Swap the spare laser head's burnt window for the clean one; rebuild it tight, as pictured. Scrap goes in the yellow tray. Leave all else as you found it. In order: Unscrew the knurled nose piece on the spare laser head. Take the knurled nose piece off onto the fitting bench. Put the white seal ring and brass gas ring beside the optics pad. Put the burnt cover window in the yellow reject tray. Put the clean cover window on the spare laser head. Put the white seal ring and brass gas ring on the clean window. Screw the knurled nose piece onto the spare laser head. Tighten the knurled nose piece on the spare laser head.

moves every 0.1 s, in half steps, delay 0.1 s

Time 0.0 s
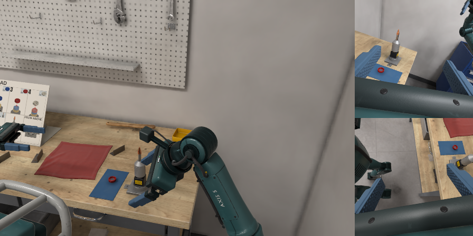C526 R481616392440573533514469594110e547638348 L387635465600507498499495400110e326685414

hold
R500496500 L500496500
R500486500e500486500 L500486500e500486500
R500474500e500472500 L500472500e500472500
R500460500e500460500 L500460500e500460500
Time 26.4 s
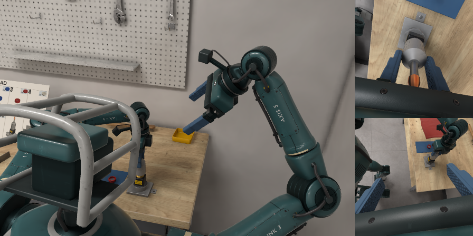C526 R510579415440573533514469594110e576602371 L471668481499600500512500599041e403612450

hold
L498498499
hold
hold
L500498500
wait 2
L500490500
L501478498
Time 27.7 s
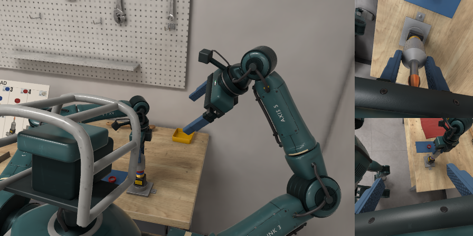C526 R510579415440573533514469594110e576602371 L471661481499600500512500599041e403609449

L533460490500546500500
L552482486500566500500
L562508484502580501500
L562522484502588501500
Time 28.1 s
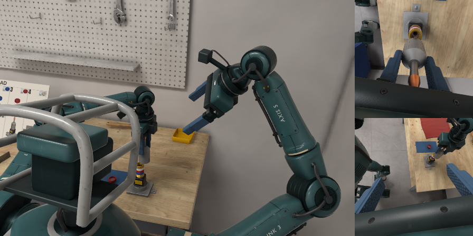C526 R510579415440573533514469594110e576602371 L478652479499600499543501590041e410607447

L555532485500590500500
L550538487501590498500
L545542487501592498500
L540546489500592500500
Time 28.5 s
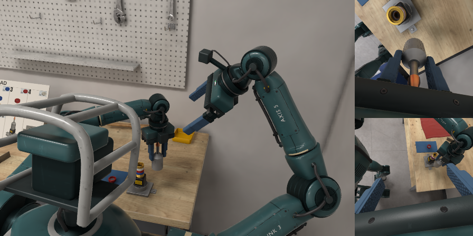C526 R510579415440573533514469594110e576602371 L490659476499600500589501545041e421612447

L537550490500592500500
L535554491501592498500
L529562493501592498500
L525570494500588500500
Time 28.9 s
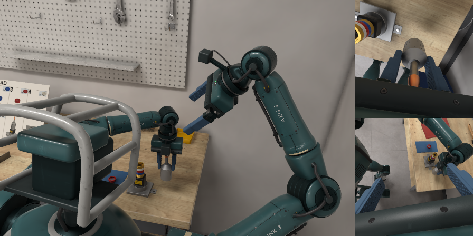C526 R510579415440573533514469594110e576602371 L498670474499600500598501479041e428619446

L515570496500574500500
L507562499500556500500
L502546501500530500500
L500532500
